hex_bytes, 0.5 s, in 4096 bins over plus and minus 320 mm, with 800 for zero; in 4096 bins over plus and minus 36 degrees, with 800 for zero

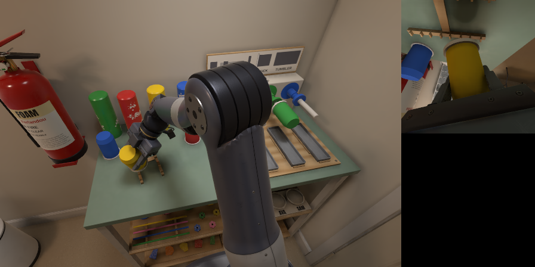R -235 521 414, -58 79 -21, 64 27 -72, 59. Base. Head -12 44. Camera 637, 0 70 72, 100 0 0

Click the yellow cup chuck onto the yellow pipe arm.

9B4A0C5CB871B963BE8C6800800800800800
